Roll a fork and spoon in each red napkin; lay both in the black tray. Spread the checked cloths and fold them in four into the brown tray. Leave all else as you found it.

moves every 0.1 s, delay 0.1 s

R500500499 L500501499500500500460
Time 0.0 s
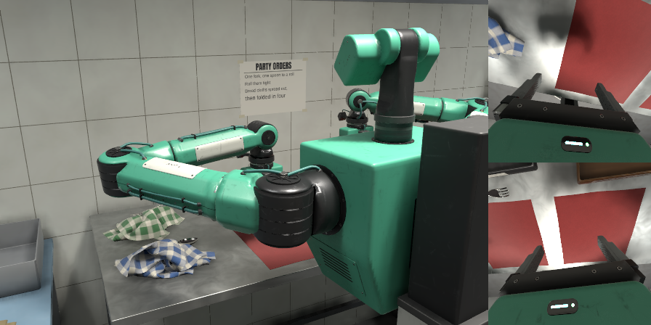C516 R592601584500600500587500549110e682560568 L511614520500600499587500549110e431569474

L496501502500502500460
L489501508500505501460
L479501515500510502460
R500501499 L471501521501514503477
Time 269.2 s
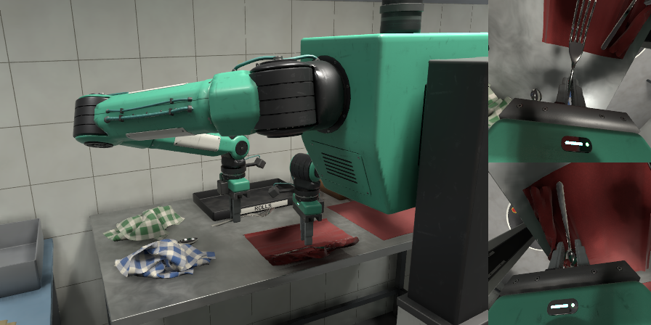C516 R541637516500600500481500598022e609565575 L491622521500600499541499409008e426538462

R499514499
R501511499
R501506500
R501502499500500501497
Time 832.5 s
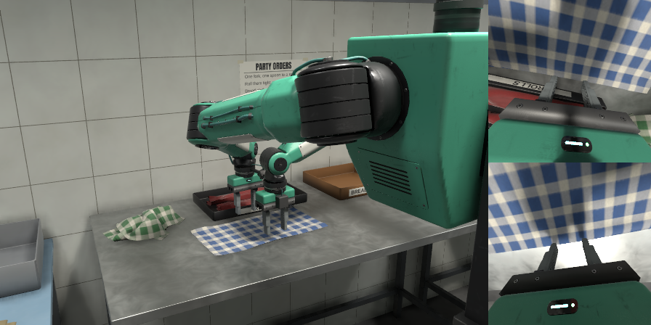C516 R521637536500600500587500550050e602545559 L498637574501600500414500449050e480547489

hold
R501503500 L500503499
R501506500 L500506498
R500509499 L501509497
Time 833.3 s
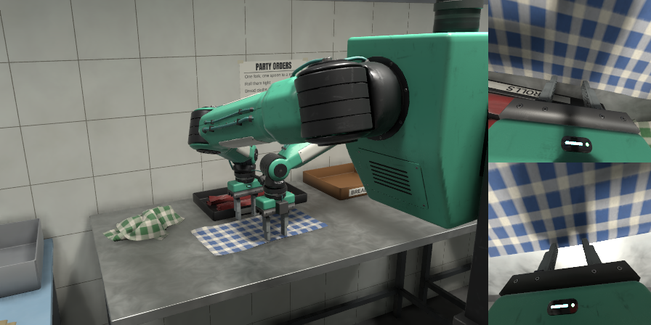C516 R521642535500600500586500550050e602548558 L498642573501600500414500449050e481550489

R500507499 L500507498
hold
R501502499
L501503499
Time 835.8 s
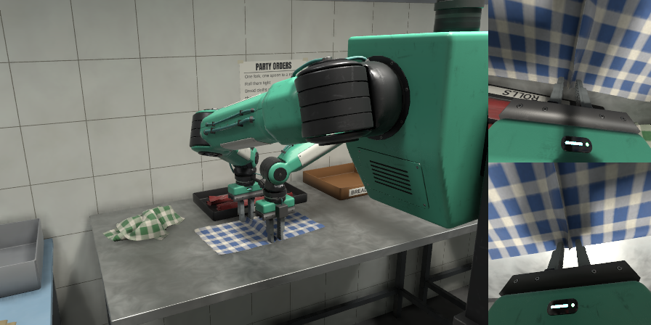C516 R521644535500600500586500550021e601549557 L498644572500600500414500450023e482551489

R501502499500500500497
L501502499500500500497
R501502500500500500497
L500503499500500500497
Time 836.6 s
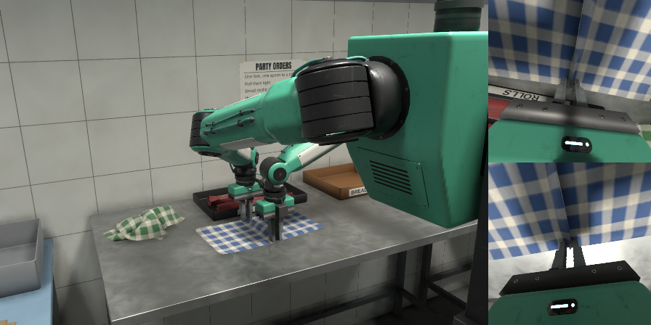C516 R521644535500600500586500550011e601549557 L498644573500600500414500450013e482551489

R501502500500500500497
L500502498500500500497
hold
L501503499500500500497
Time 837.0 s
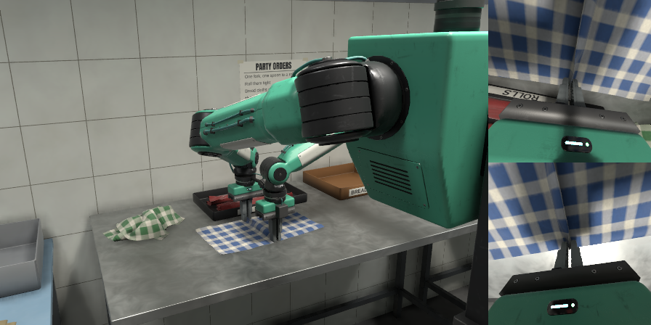C516 R521644535500600500586500551006e601549557 L498644572500600500414500450006e481551489

hold
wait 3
L501502499500500500508
hold
R501502499 L501503499500500500508
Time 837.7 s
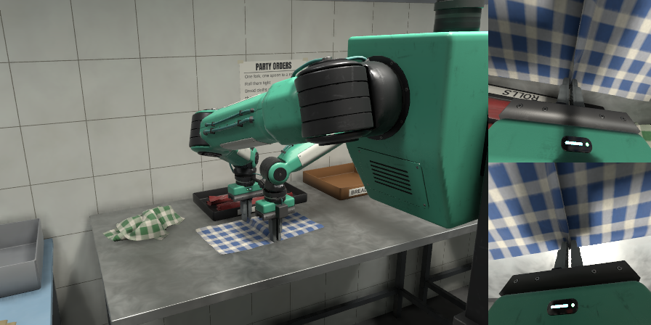C516 R521644535500600500586500551006e601549557 L498644572500600500414500450004e481551489

hold
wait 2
R501502500500500500497 L501502499500500500506
hold
hold
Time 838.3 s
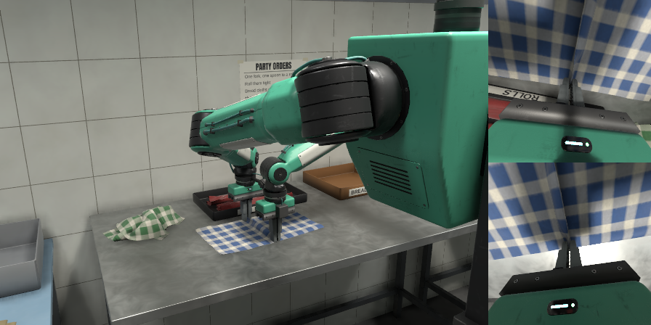C516 R521644535500600500586500551003e601549557 L498644572500600500414500450005e481551489

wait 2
R501496499500500500506 L501497499
R501491499 L501491499
R500487499 L500487499
R501487499 L500486498
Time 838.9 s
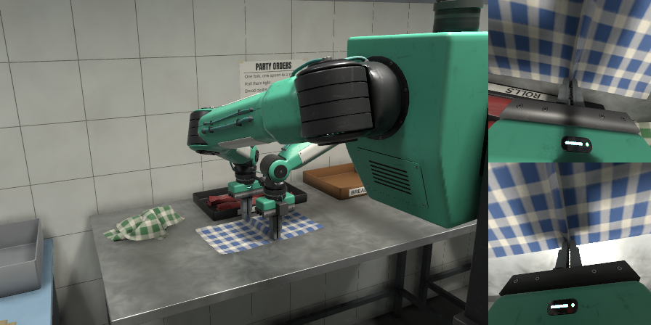C516 R521641535500600500586500551004e602548558 L499642573500600500414500450005e480550489

R501487500 L501487499e497490501
R501488500 L501488500e498490501
R501493499 L501492499
R500498499
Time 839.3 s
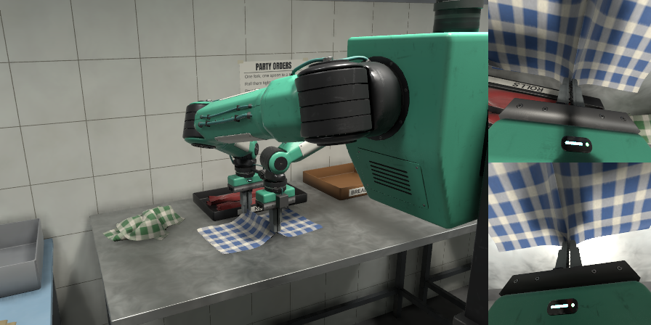C516 R521636535500600500586500551004e603545559 L499636573500600501414500450005e478546488

hold
hold
R501494500 L500494500
R501486499 L501485499
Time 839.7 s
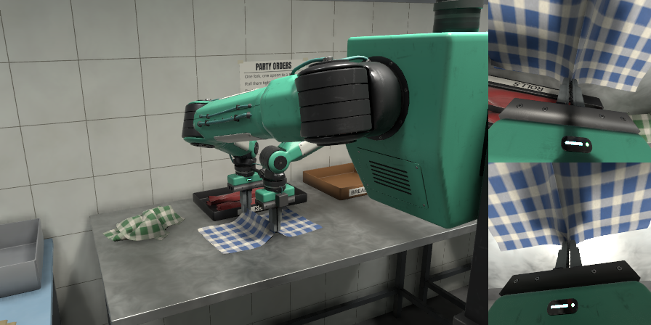C516 R521635535500600500586500551004e603544559 L498636572500600500414500450005e478546488

R501476499e501483504 L501475499
R501470499e500478504 L501471499
R501467499 L500467499499500500500
R501467499500499499500 L500467499
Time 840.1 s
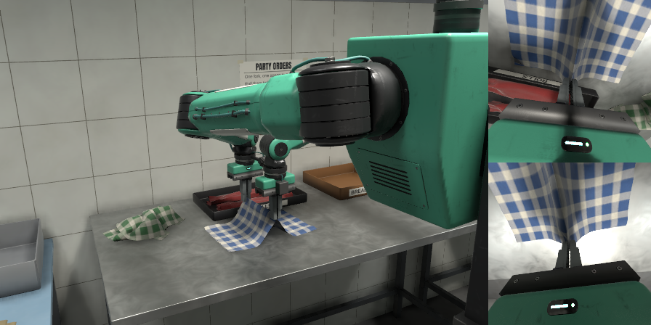C516 R521624535500600500586500551004e603538561 L498624573500600501414500450005e475540487

R501467499 L501467499500499500500e494479497
R501467500 L501467498e495479499
R500467500 L500466498e496480499
R501468499 L501467499
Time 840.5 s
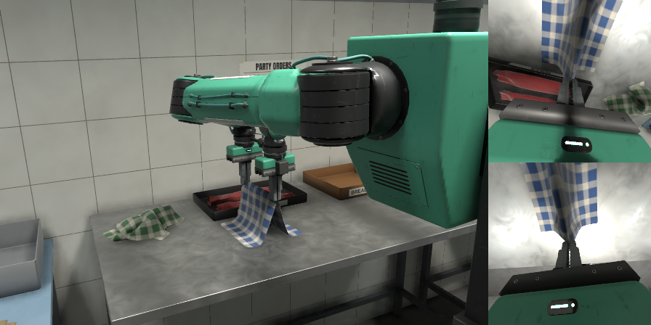C516 R521609535500600500586500551004e605529562 L498610572500600500414500449005e472531486

R502469501500498500500 L499469499500498500500
R504472503500496500500 L498472498500496500500
R508476506500491500500 L497475498500491500500
R511478509500486500500 L496478497499486500500
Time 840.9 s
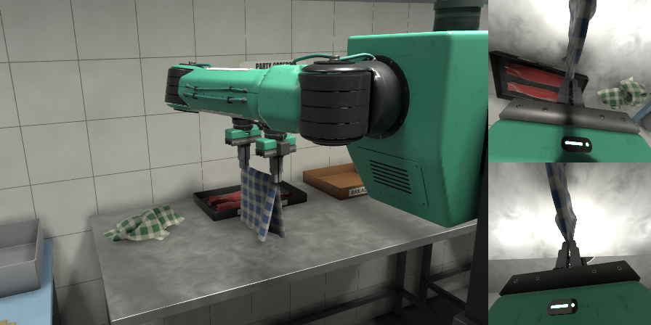C516 R522596536500600500583500555004e607522563 L498596572500600501417500445005e470524485

R512480511500484500500 L495480496499484500500e498486497
R512480513500483500500e517487505 L494480496500483500500
R512482513500483500500e515487504 L494481494500483500500
R511481515500483500500 L495480494500483500500
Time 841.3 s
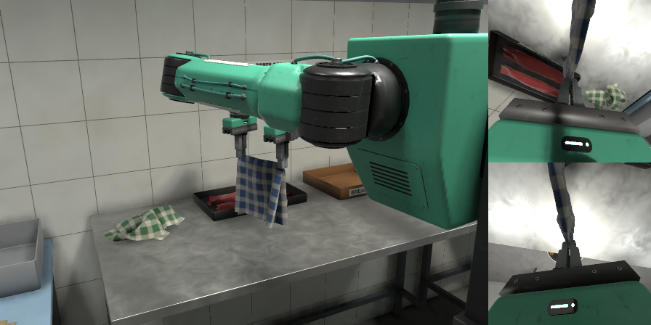C516 R527587542500600500567500574004e614517566 L495587571500600500432500426005e469519483

R511482514500483499500 L497481494500483500500
R510482515500483500500 L497483493500483500500
R509485516500483500500 L497486492500483500500
R508490515500484500500 L498489493500483500500
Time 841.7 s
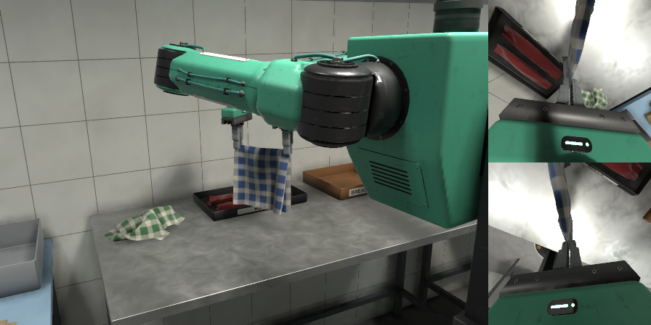C516 R532579549500600500546500589004e621513567 L493579568500600500453500411005e466514480

R508495515500484500500 L499495493500483500500
R507499516500483500500 L499499492500483500500
R506500517500483500500e507500502 L500500491500483500500e496496494
R505500517500483500500e507499501 L501500491500484500500e497495496
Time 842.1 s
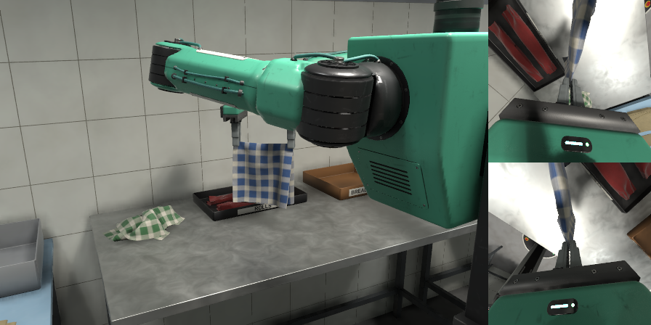C516 R534577555500600500526500597004e625513568 L492577566500600500474500403005e464512477

R504500516500483500500 L502500492500484500500e497496495
R504501516500483500500 L503500491500483500500e497499497
R503501517500483500500 L504500491500483500500e497497496
R502501517500483500500 L505501491500483499500e498497498
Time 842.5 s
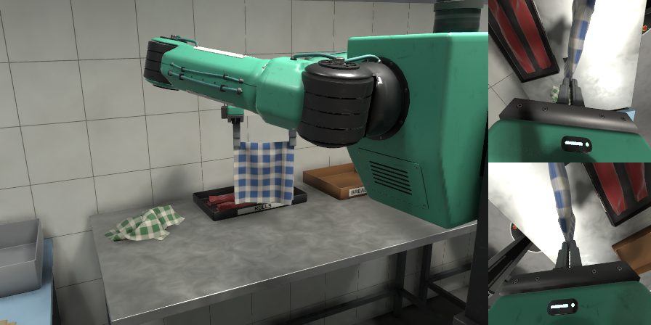C516 R536577563500600500497500600004e628513569 L493577562500600500503500400005e462510475

R501500517500484500500 L505500492500483500500
R501500516500483500500 L506500492500483500500
R500500516500483501500 L507500492500483500500
R499500515500484501500 L507501492500484500500
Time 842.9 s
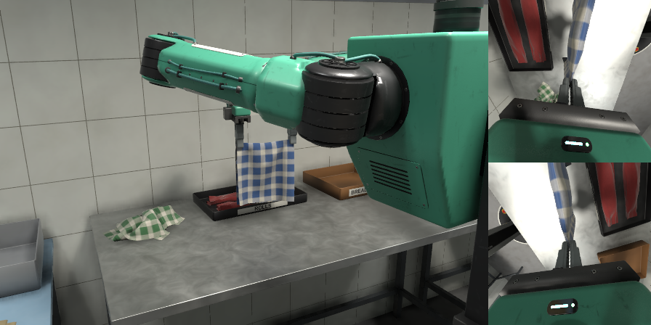C516 R537577571500600500472500596004e629515569 L495577559500600500528500404004e461509473

R499501512501487500500 L506501493500487500500
R499501508501490500500 L505500495500491500500
R500500504 L503500497500495500500
hold
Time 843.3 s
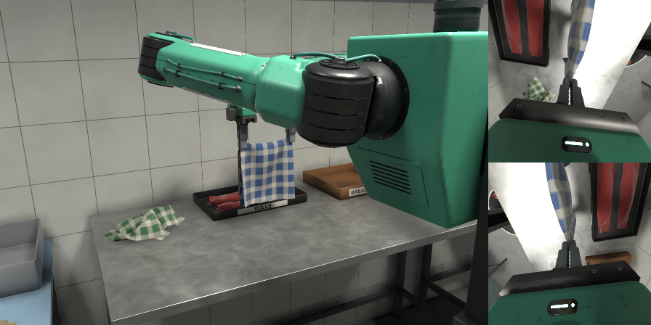C516 R536577576500600501455499590004e629516569 L497577557500600500544500410004e460508472

R501500499500500500500
hold
hold
hold
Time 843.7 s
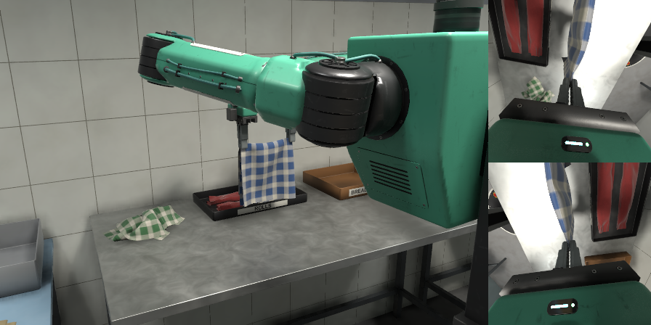C516 R536577576500600501455499589004e629516569 L497577557500600500545500411004e460508472

hold
hold
hold
hold
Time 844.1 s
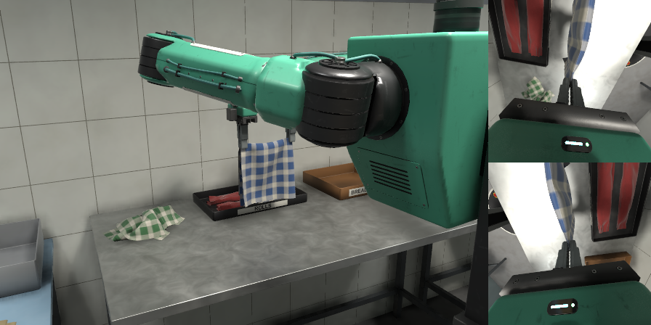C516 R536577576500600501455499589004e629516569 L497577557500600500545500411004e460508472

hold
hold
hold
hold
hold
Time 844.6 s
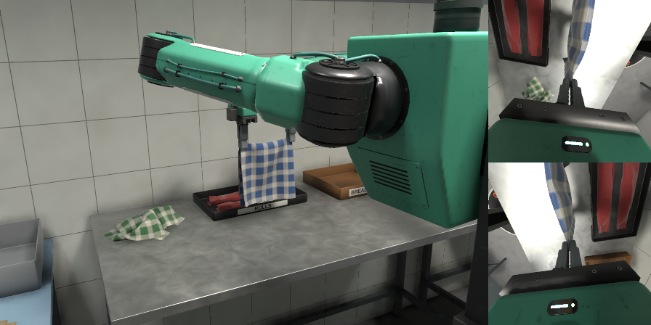C516 R536577576500600501455499589004e629516569 L497577557500600500545500410004e460508472

hold
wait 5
B500495500
B501487500
B502478500
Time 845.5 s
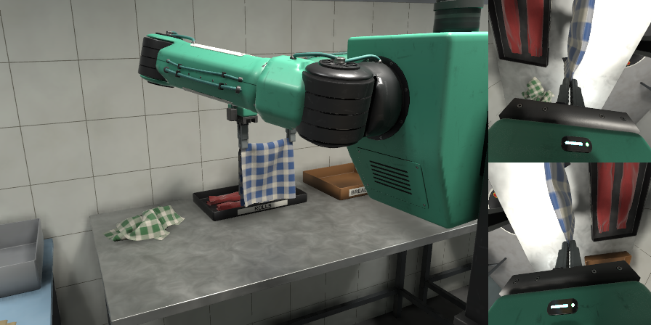C516 R537577577500600501455499589004e629516569 L498577557500600500545500411004e461508473

B502469500
B503462501
B503455501
B504449501
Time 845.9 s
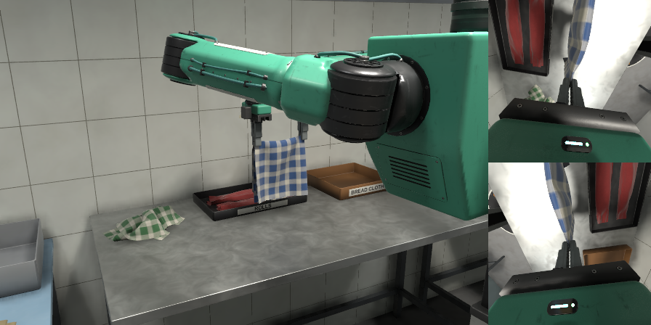C516 R549577585500600501455499589004e639516576 L510577565500600500545500411004e471508479

B504443501
B505438500
B505434500
B505431501
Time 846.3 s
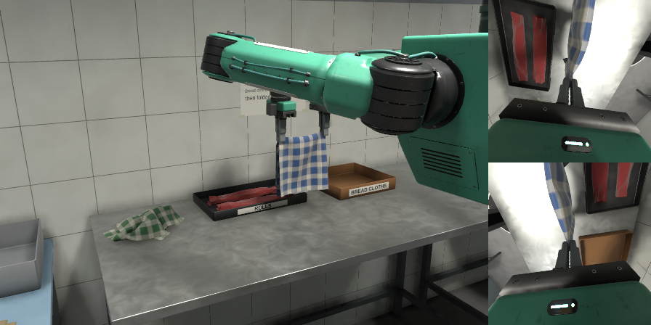C516 R570577599500600501455499589004e659516590 L531577579500600500545500411004e491508493

B505430501
L501500499 B505431501
B505431501
B505432501
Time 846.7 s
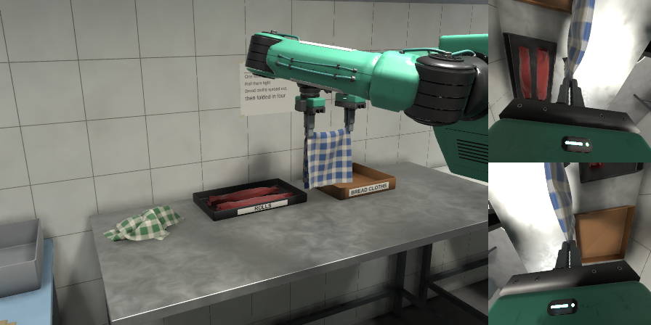C516 R595577616500600501455499589004e684516607 L556577596500600500545500411004e516508509

B505436500
B505440500
B504444501
B504450501
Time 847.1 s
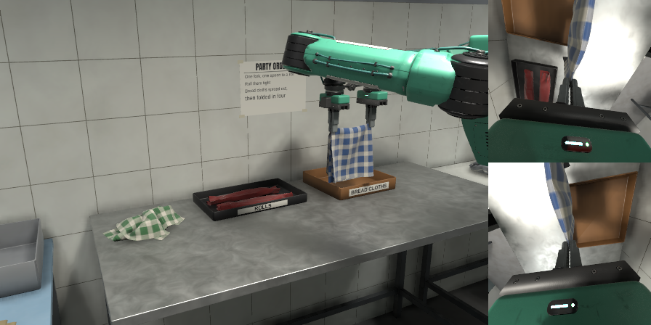C516 R618577631500600500455499589004e708516623 L579577611500600500545500411004e539508525

B503456500
B503463500
B502471500
B502480500
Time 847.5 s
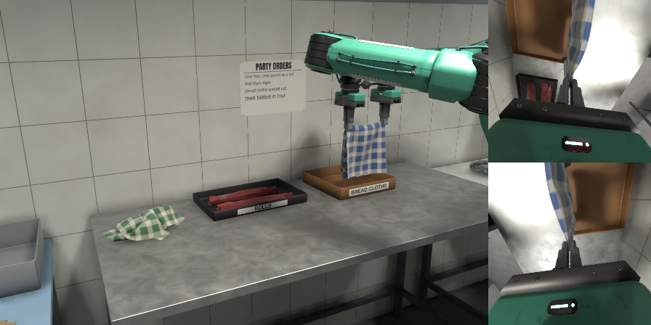C516 R633577641500600500455499589004e723516634 L594577621500600500545500411004e556508535

B501489500
hold
hold
hold
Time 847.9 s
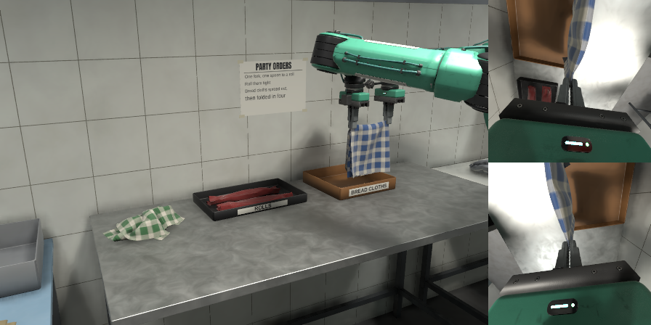C516 R636577644500600500455499589004e728516637 L597577624500600500545500411004e560508539

hold
hold
hold
hold
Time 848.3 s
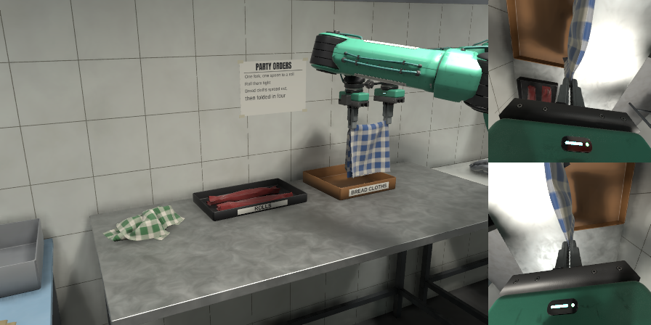C516 R636577643500600501455499589004e728516637 L597577624500600500545500411004e560508539

hold
hold
hold
hold
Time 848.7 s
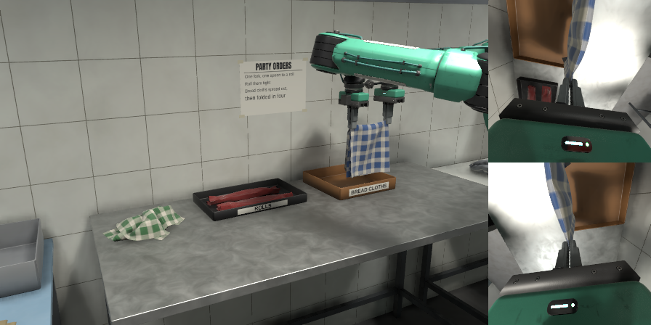C516 R636577643500600501455499589004e728516637 L597577624500600500545500411004e560508539

hold
hold
hold
hold
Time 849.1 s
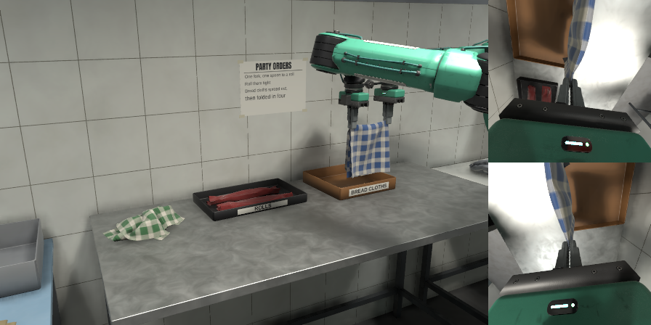C516 R636577643500600501455499589004e728516637 L597577624500600500545500411004e560508539

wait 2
R503503494 L503503495
R507505489 L506505489
R511508483500501500500 L510508483500501500500
R512510479 L512510480
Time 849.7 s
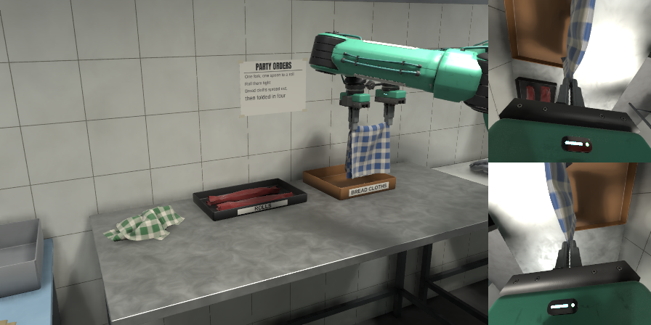C516 R637578641500600501455499589004e729516637 L598578622500600500545500411004e559508538

R513513479 L512513480
R511514482499501500500 L510515483
R508518486 L508518487500501499500e497505497
R506522492 L505521491
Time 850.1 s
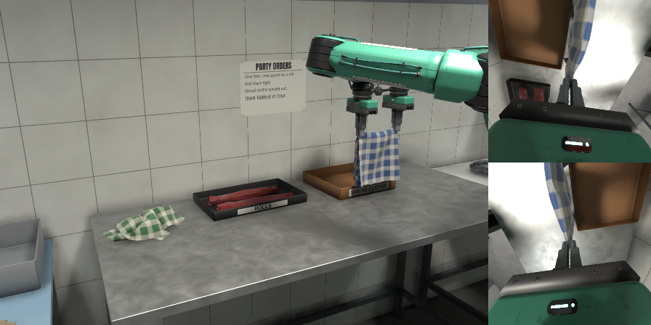C516 R642583633500600500456500590004e734519638 L602584614500600500545500410004e557510535

R503525496e498508500 L502524496500500500500
R500525500 L500526501
R497523505 L498523506500500500500
R495521510499500500500 L496521510499500500500
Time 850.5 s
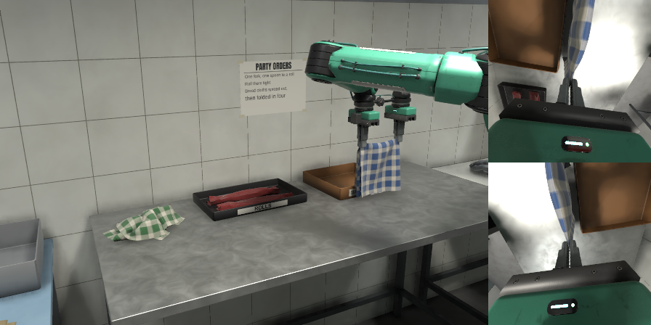C516 R643593631500600500456500590004e734523638 L603593612500600500544500410004e556515535

R493517515499500499500 L493517515499500500500
R491515518499500499500 L491516518499500499500e509509513
R490514519499500499500 L490514520499500499500
R489514520498500500500 L490514520498500499500
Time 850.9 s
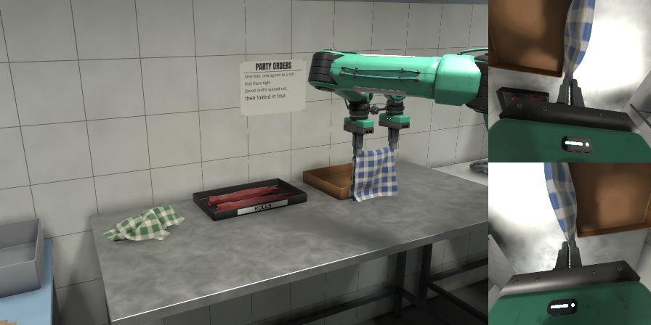C516 R640601638501600498456503590004e730528638 L600601619501600498544498410004e559520540

R489515519 L490514520
R490514520499500500500 L490514520499500500500
R490514519 L490515519
R490514519 L491515519
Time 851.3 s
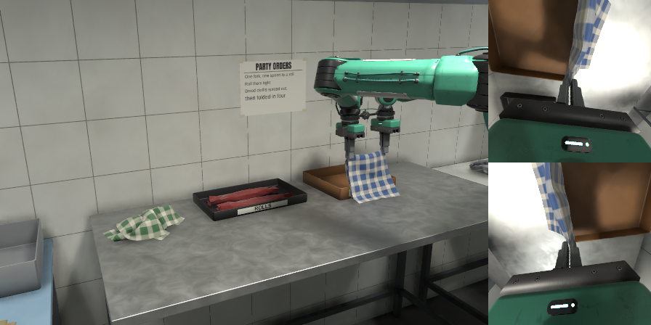C516 R635607647502600495456505590004e724532636 L596607628502600495544495410004e565526546

R490515518 L491515520
R490516519 L490516519
R490516519e480508493 L490516519e519512515
R491516517 L491516518
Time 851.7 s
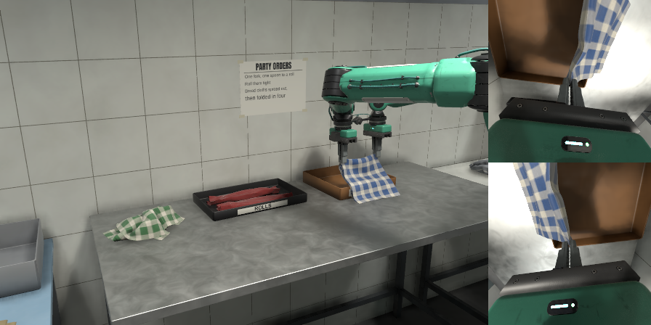C516 R631613656502600495456506590004e717537634 L592614636502600495544494410004e571532552

R493512514 L493512515
R495509510 L495509510
R497504505 L497505505
L500501501
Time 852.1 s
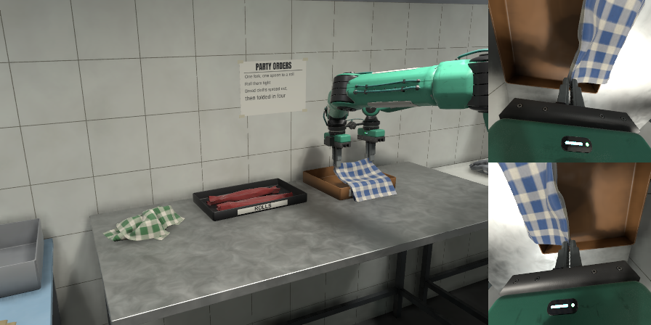C516 R628619662502600495456506590004e710541631 L588620643502600495544495410004e578537557

R501500499
hold
hold
hold
hold
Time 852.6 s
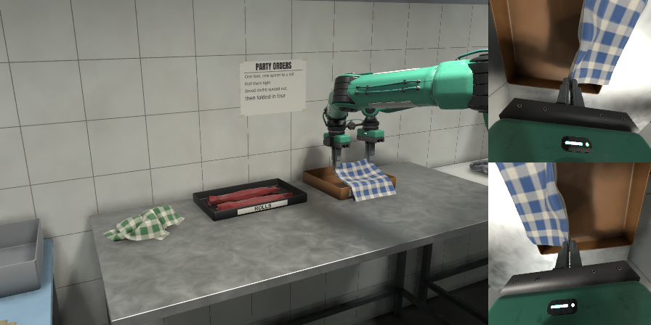C516 R627619663502600495456505590004e709541631 L588620644502600495544495410004e579537557

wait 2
R500500499
hold
Re498502500 Le500502501
hold
Re500505501 L500499499e499504500
Re501506501 Le499505500
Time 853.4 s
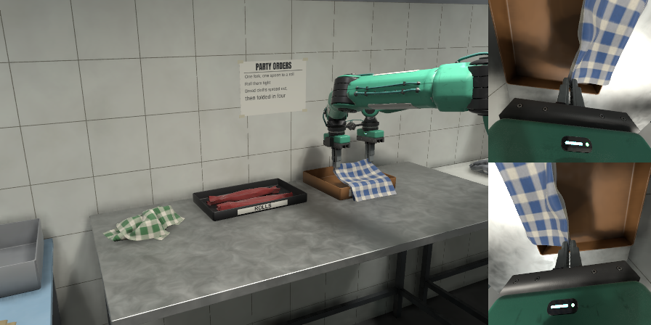C516 R627619663502600495456505590004e709541631 L588620644502600495544495410004e579538557

R501499499e501507501 Le498507500
Re501506502 Le498507500
Re501508502 Le498509499
Re501509501 Le498509499
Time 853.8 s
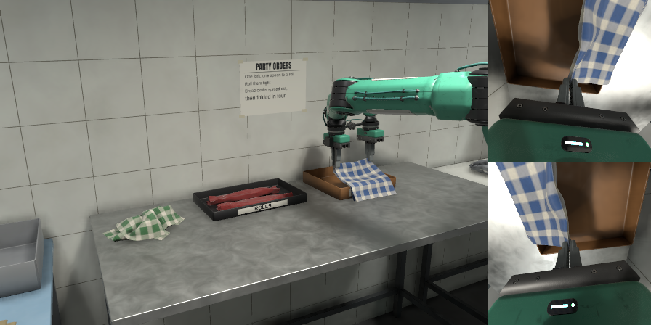C516 R627619663502600495456505590004e710544632 L588620644502600495543495410004e577540557

Re500509501 Le499508500
R501501499e500509501 Le499508500
Re500510501 Le498509499
Re500510501 Le499510499
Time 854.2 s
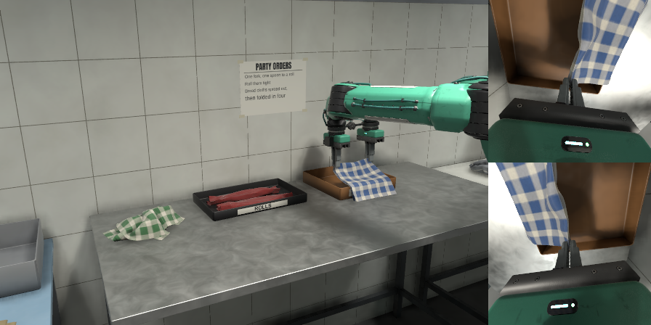C516 R627619663502600495456505590004e712547633 L588620644502600496543495410004e576543556

Re500509501 Le499509500
Re500510501 Le500509500
Re500512500 Le500512499
Re500511500 Le500511499
